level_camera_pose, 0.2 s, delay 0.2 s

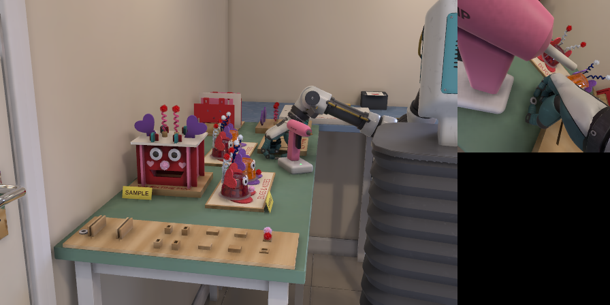R 156 438 1498, 0 100 1, -100 0 -7, 9, tips 17 30 107, 18 64 108, 6 43 74, -10 40 66, -21 39 60. Base. Camera 434, 0 27 96, 100 0 0
R539610624500600501400500493009t500500500i500500500m500500500r500500500l500500500 B500500500

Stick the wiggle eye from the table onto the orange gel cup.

R539610625500600501400500493004t501503498i500496498m500500497r500500497l500500497
